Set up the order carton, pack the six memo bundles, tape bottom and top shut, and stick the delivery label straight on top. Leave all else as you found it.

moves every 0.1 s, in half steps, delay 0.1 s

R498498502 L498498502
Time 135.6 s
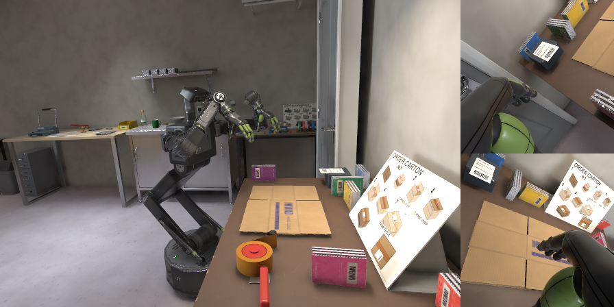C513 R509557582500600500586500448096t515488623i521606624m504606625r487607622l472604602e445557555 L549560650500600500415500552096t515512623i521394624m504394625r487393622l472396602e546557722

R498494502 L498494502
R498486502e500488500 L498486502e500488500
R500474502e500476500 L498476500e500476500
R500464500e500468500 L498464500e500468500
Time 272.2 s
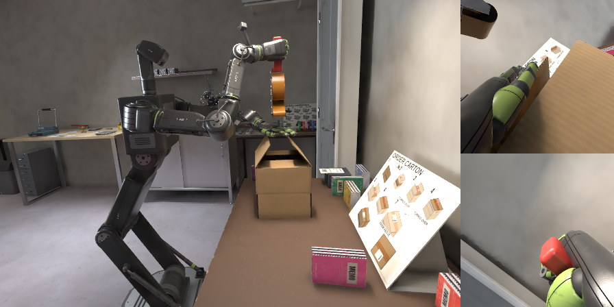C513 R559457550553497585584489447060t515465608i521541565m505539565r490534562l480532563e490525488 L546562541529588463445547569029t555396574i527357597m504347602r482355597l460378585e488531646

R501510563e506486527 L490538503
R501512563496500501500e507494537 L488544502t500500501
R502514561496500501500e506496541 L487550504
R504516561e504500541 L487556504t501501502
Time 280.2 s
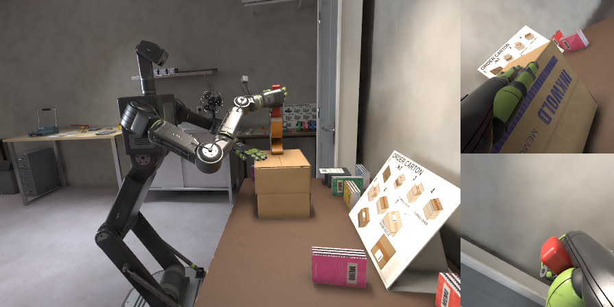C513 R558500561552481583585498447061t515464607i520541564m506540565r490532561l480532563e479553482 L515586547525591468443540571031t556396574i526355595m504345600r482353595l460377585e475551656

R497506437512500500500 Lr500501500
R495508423514502498500e461544476 Lm500503504r500503503
R494510412516502498500e455546472 Li501503503r500503504
R494512410516500500500e455530459 L498510500i501503504r500502503l500500501
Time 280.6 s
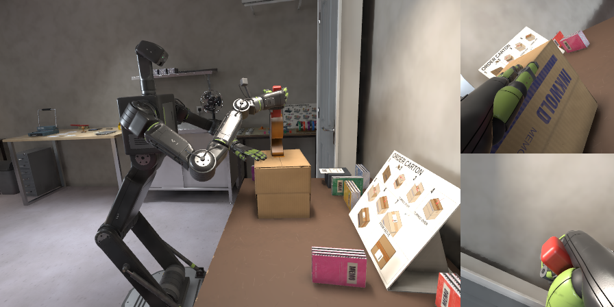C513 R557499547552472581584503446061t515464607i520541564m506540565r490532562l480531563e474558477 L515587547526591467443542571032t556396574i526354594m504344599r482353595l460377584e474552656

R495514408514500500500 Li501504504r500503503
R492516410512500498500 Li501505505r500504504l500501502
R494520410512500498500 Li501504505r500504505
R494520410512500498500 L498510500505500505500i501504505m500504505l500502502
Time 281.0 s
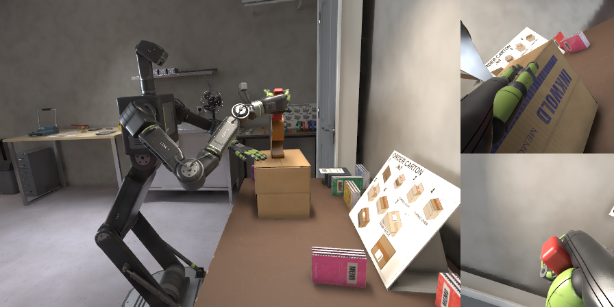C513 R556500527552462577585509447061t515464607i521541564m507540565r491532562l480531563e465563468 L515587547526591467443542571031t556396574i526355595m504344599r482354595l460377585e473553656

R494522412512502500500e453524475 Ll500502502
R494522412510502499500 Li502505505r500505505l500502502
R494522412508500497500 Li502505506r500504505l500501500
R494520410508500497500i500502499m498501498 Lm501504504r500504505
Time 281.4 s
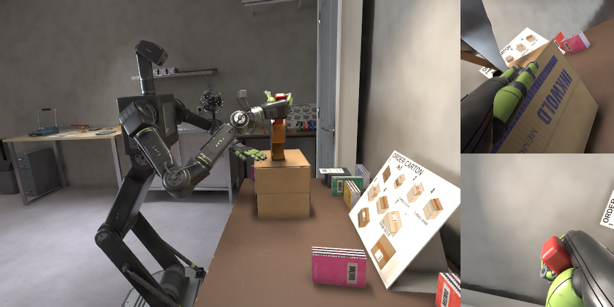C513 R554502509552452571585515449061t515464607i521541564m507540565r491532562l480531563e455567462 L515587547527591467444542571031t556396574i527356596m504345601r482355597l460378586e473553656

R494520410508502499500i500503499m497502497 Li501505506r500504505
R494520412508502499500i500504498m496503496 Li501505505l500501501
R494520410508500497500 Li501505505m500506506r500505505l500500501
R492518412508500497500i500503497
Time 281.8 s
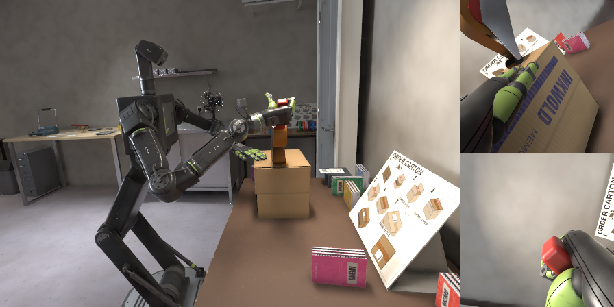C513 R553504490551444565585520451062t515464607i520542565m504539565r491532562l480531563e447567454 L515586547527590467444543571030t556396574i527356596m505346601r482355597l460378586e473553656

R493518422506500499500i500503496m500503495 Li501505505r500504504
R493518432504500499500 Ll500499499
R494520445504502499500 Lm500506506
R496522455502502498500
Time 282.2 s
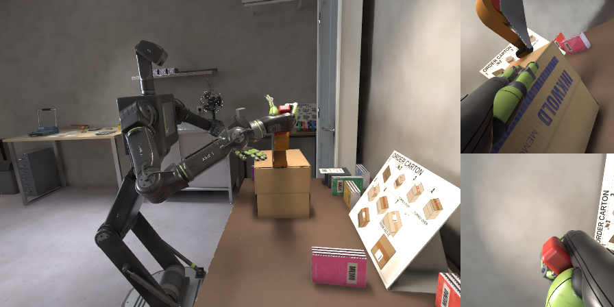C513 R552507473550437559585524453061t515464607i520541565m504539565r491532561l480531563e439564447 L515586547527590467444543571029t556396574i527357597m504347602r482355598l460377586e473553656

R495516461504500499500i501501498m502501499 Lr500503503
R493512465508500499500i501501496m504502498l502500498
R494524471510500499500i502501495l502500496 Li501505505
R497534479508500499500i501501493m504503496l501500495
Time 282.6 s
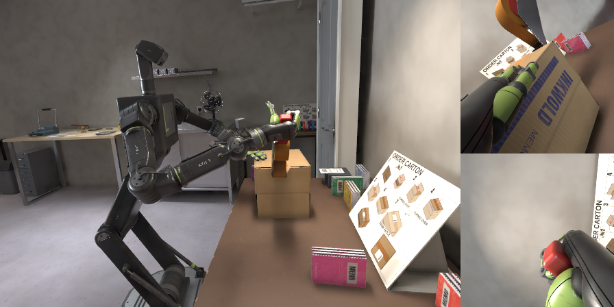C513 R551512464550435557585525453062t515464607i521542566m506540566r490532561l480531562e435562444 L515586547527590467444543571029t556396574i527357597m504347602r482356598l460377585e473553656

R498542486508500499500i501501492m502503495l501500495
R497548492508500499500i500501492m500503494 Li501505506
R497550492508500501500 Li502504505m501506507
R497546492508500501500 Li502505506
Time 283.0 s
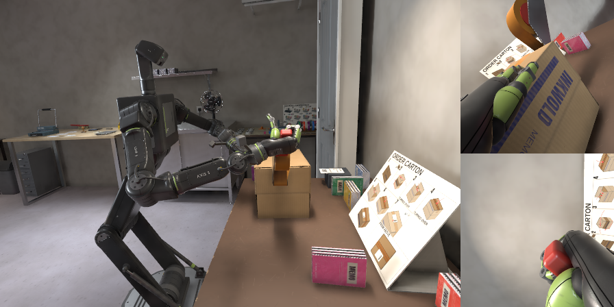C513 R551522461550432554585526454061t515464607i521541564m508540565r490532560l480531560e432565446 L515586547527590467444543571029t556396574i527357597m504347602r482356598l460377585e473553656

R499524496 Li502505505
R500506500504500501500
Lr500502503
Li501504505
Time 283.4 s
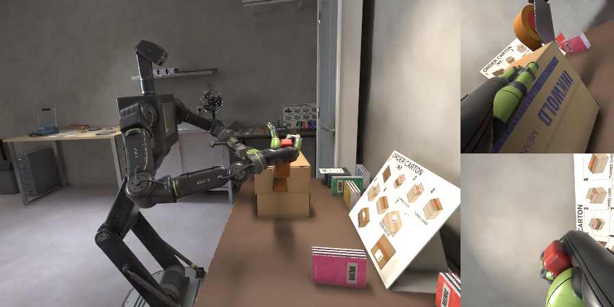C513 R551528460550431552585527455061t515464607i521540564m507540565r490532560l480531560e431567447 L515586547527590466444543571029t556396574i527357597m505347602r482356598l460377585e473553656

R498494502
R498494502504500501500 Lr500502502
R499494510 Li501503504m500506507r500501501
R501492524 L498518502
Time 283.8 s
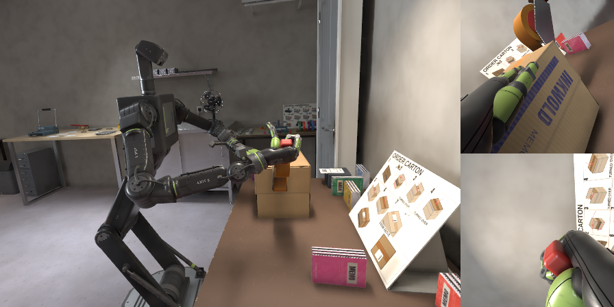C513 R550528460550430552585527455061t515464607i521540564m507540565r490532560l480531560e431567447 L515586547527590466444543571030t556396574i527356597m505347602r482355598l460377585e473553656

R504490533 L498520502i501504504r500502502
R503488537 L498520502m500505506
R503490537 L498522502m500505506
R503490535 L496524501i501505505r500504504
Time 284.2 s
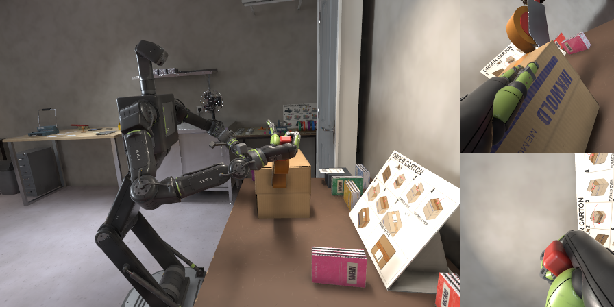C513 R551526467550431552585527455061t515464607i521540564m507540565r490532560l480531560e433570451 L515587547527590466444544570031t556396574i527355595m504345600r482354596l460377585e473553656

R502490531i499503499m497500499 L496524501i501506506m500507507
R501494520i499505499m496501498 Li501507507
Li502508508
Rm497503496 Li502507507m501509509l500501501
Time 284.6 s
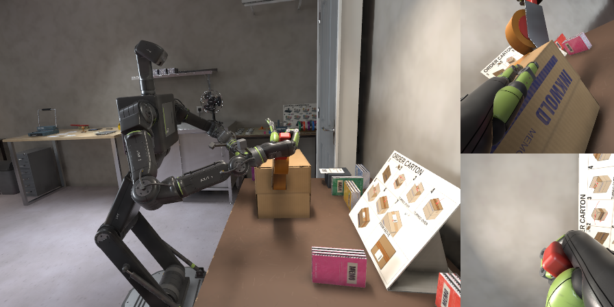C513 R551525470550433555585526454062t515464607i520542567m504540566r490532561l479531560e434571452 L515587547528590466444544570031t556396574i526355594m504345600r482354595l460376584e472554656

Ri500502495m499503494 Lm501509510r501505506
R502498516i501501492m501502493 L495524503i502507508m501510510l500502502
R502498527 L495528503r501505506l501502502
R502500529 L495530503i502508508m501510510r501506507
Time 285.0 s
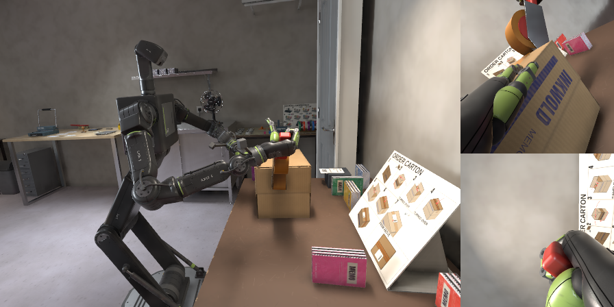C513 R551525470550433555585526454062t515464607i520542567m504540566r490532561l479531560e434571452 L515587547528589465444545570031t556396574i526355595m504345600r482354596l460377584e472554656

R503502525i501502496m502501498 Li502508509
Ri501502495m503501498 Lm502510511r502506507
Rm503502497 Li502507508l501502502
Ri500502494m502503496 Li502509509r502507507
R504496517i500501493m500503495 Lm502511511l501502503
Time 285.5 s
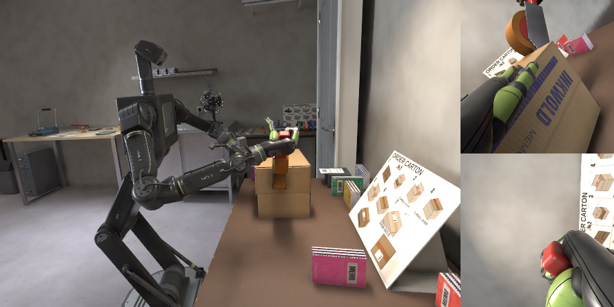C513 R551525472550434557585524454062t515464607i521541566m507540566r490532561l480531560e434571452 L515588547530589465444546569030t556396574i526355595m504346601r482354597l460377585e471555657

R503480519i499501492m498502494 Li502509509l501501502
R504466517 Li502509509
R504462513 Li502509510
R503454510i501502497m500501498 Lr501506507
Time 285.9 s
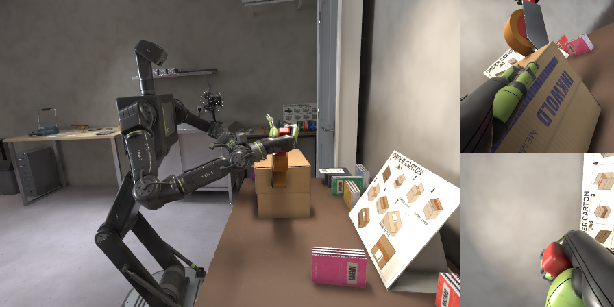C513 R551522473550435557585525454061t515464607i520540566m505540566r490532561l479531560e435571452 L516587547530589464445546569030t556396574i527356596m504346602r482355597l460377585e471555657

R501452508i502503497m501501497
R501450508m501502496
R501448506i502502495m501503494 Li502508509m501511511l500501501
R501444506i501501493m501502493
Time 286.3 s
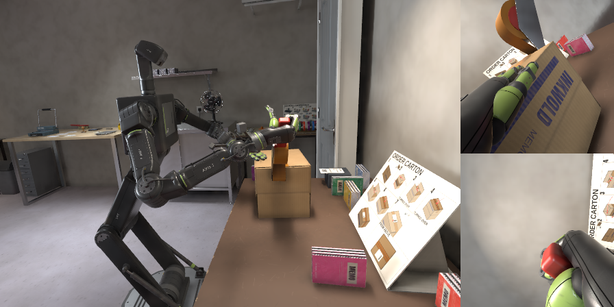C513 R552514474550434557585525454061t515464607i521541568m505539566r489532561l479531560e438569451 L516587547530589464445546569030t556396574i527356596m505346602r483355597l461377586e471555657

R503440505i500501492 Li502508508
R503450505 Li501509509l500501501
hold
R501492504i499503498m499502499 Li501508507
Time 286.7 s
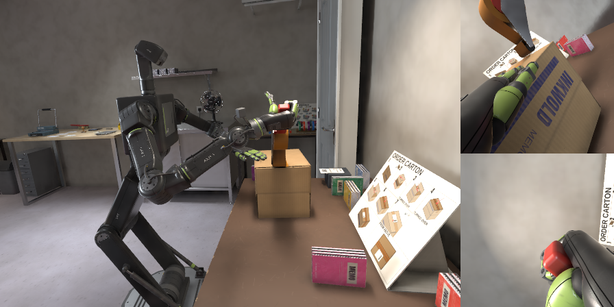C513 R551503474549433555585526455061t516464607i521540565m506539565r490532561l479530560e442566451 L516587547530589464445546569030t556396574i527356597m504347602r483355597l460377585e471555657

R500496500510502499500i499504498m498503499 Li501508508
Rm497504498r499502492 Li501509509
Rm498504496
R500478514496500501500i500503496m499503495 L494522501l499501501
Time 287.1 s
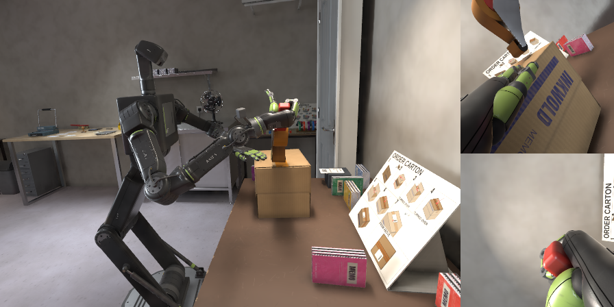C513 R552502474550430551585528455062t515464607i520542566m505540566r490532561l479530560e443570455 L516587547530589464445546569030t556396574i527356596m505346602r483355597l460377585e471555656

R504446543486500502500i501502495m501502494 L494504501
R505422565479500503500 L496488501i501509509r500507506
R506418575475500505500 L495478503l500499499
R503420579475500503500 L497468520
